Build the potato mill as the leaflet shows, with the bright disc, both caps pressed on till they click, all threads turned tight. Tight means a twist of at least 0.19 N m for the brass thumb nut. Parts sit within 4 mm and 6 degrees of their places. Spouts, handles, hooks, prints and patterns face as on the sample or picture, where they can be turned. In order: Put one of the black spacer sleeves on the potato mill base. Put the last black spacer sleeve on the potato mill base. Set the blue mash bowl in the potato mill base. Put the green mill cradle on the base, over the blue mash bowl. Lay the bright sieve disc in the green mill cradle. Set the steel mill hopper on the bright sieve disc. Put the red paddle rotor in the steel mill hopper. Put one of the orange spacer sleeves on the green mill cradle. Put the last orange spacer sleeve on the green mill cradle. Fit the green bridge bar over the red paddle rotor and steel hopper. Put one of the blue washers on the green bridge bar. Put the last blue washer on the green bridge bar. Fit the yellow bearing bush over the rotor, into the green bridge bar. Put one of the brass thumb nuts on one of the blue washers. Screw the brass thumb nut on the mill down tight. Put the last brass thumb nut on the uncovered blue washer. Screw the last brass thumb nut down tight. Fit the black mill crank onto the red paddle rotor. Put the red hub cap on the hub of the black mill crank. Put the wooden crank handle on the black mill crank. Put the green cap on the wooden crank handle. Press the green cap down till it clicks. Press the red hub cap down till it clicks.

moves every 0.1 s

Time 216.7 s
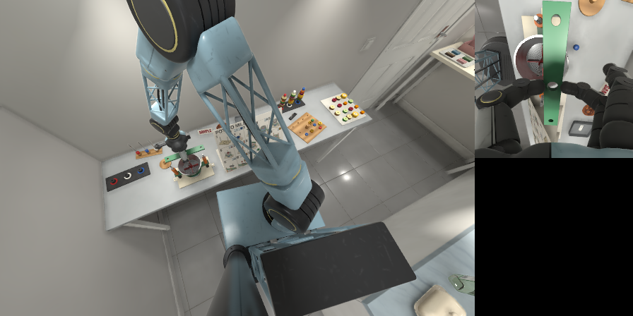C563 R425691355500600501461499592024t500473657i530595677m500521659r470595676e479525326

R505501474
R503508487499499500500
R501506495
R500501499499500500500
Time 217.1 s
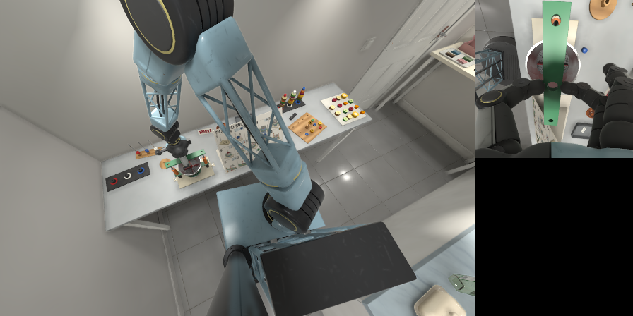C563 R427693350500600500460500591024t500473657i530595677m500521659r470595676e479524323

R500499500
hold
R500501501
R500507500499500499500
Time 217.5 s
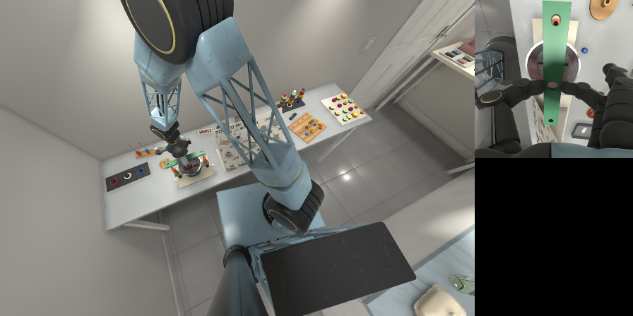C563 R426694350500600500460500591024t500473657i530595677m500521659r470595676e478524324

R500513500498500499500
R499516501498500499500
R500514501
R501513500
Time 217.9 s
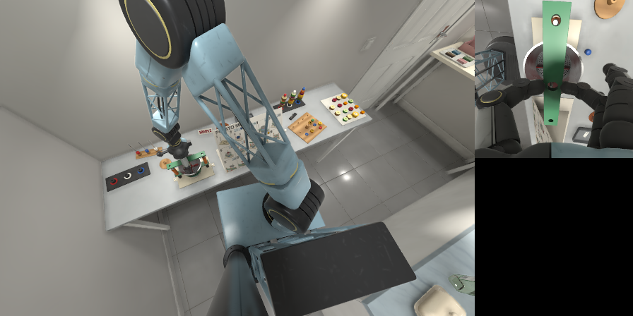C563 R426700350501600498460503591024t500473657i530595677m500521659r470595676e475529327

R501515499
R500516500
R500514500
R501512500
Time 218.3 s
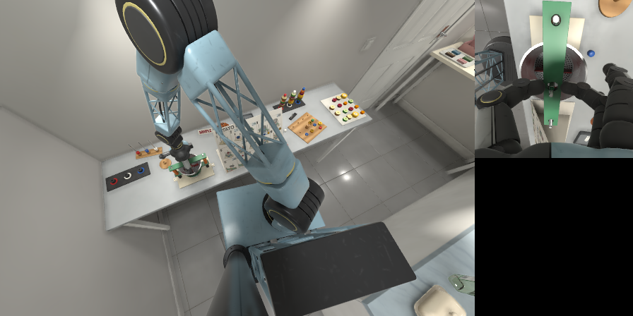C563 R426705350501600498460503591024t500473657i530595677m500521659r470595676e472532329

R500510500
R499507500
R498504499
hold
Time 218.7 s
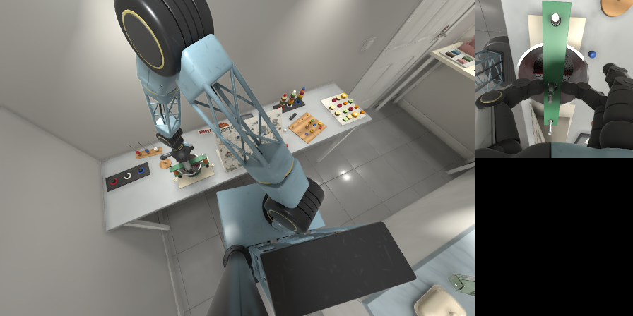C563 R426708350501600498460503591024t500473657i530595677m500521659r470595676e470535330

hold
Rt500507497m500490496
Rt500500501m500499500
Rt500499500m500500501
Rm500501500
Rt500499499
Rm500501499
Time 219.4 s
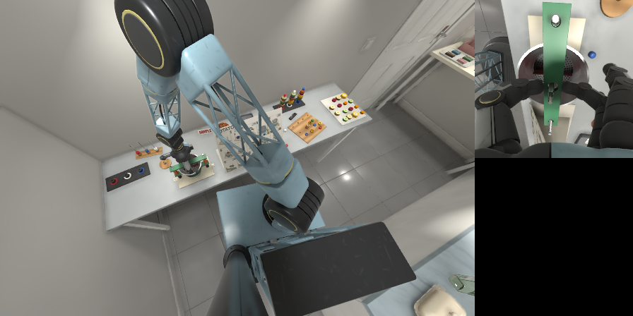C563 R426708350501600498460502591028t500471657i530595677m500523660r470595676e469535330

Rt500496499m500503499
Rt500496500
Rt500496500m500503500
Rt500500501i500512493r500512494
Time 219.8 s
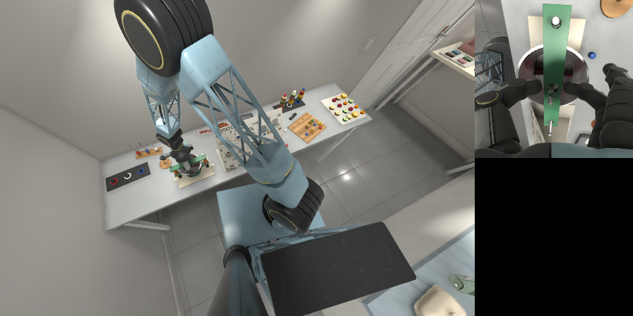C563 R426709350501600498460502591035t500468657i530595677m500526659r470595676e469535330

Rt500502501i500519490m500502501r500520489
Ri500524485r500520488
Ri500517488r500516489
Ri500510491r500512491
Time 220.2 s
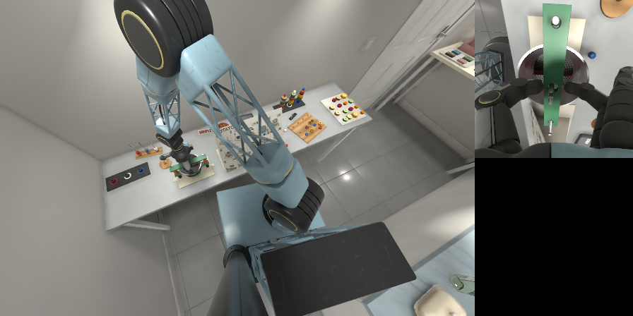C563 R426709350501600498460502591034t500470658i530616664m500528660r470617663e469535330

Ri500509492r500509493
R500498500i500510492
R500490500r500502498
R501478500i500505496
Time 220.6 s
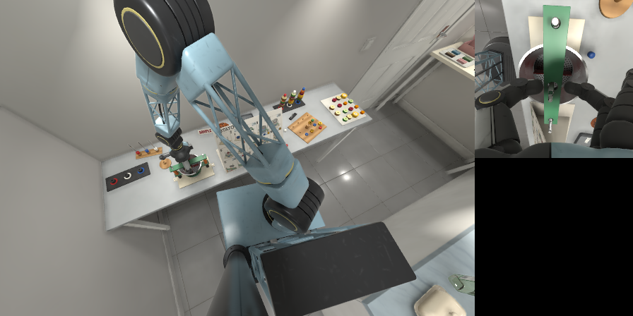C563 R426706350501600498460502591034t500470658i530624657m500528660r470624658e470534329

R503463500
R505452502r500503498
R511446504
R518446507r500502498
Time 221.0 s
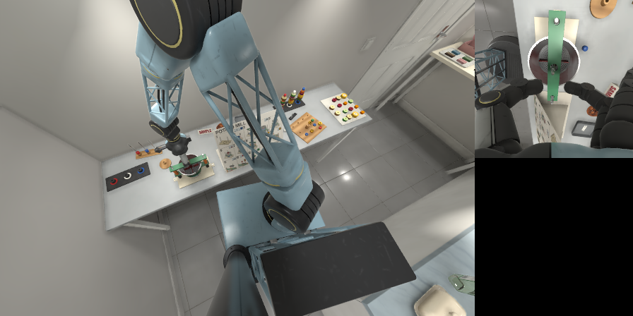C563 R429687351501600498460502591034t500470658i530623658m500528660r470624657e482523324

R528451510500500500500i500502498
R536457513
R544467516
R549476519
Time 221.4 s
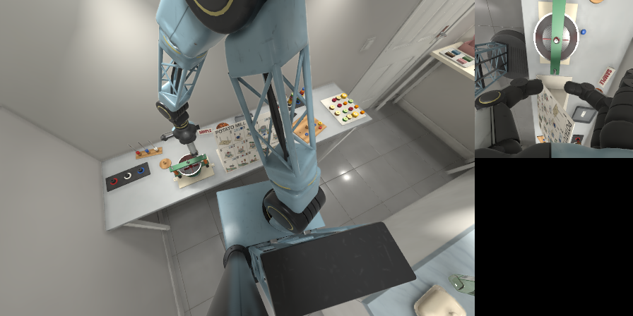C563 R444671356500600499459501591034t500470658i530623659m500528660r470625657e499511317

R553486520
R554492520
R555496520
R555498521
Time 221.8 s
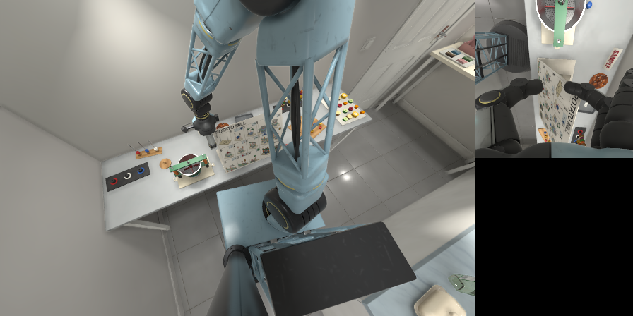C563 R462668363500600498459501591034t500470658i530623659m500528660r470625657e512507315

R556500521
R555500521501500500500
R555499520
R555499520
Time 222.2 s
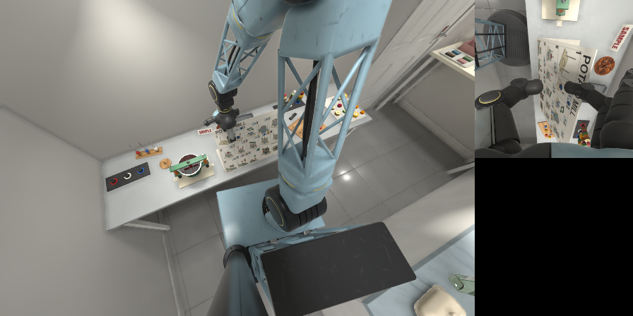C563 R488668373500600499459501591034t500470658i530623659m500528660r470625657e522505315

R556499520
R555499521
R555499521
R555499520
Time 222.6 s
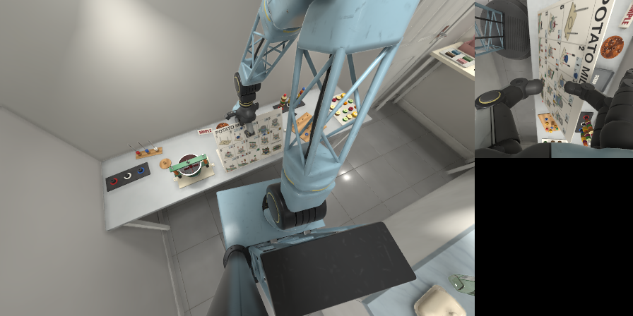C563 R510667381500600499459501591034t500470658i530623659m500528660r470625657e530504317

R555500520
R555499520
R555499521501500500500
R555499521
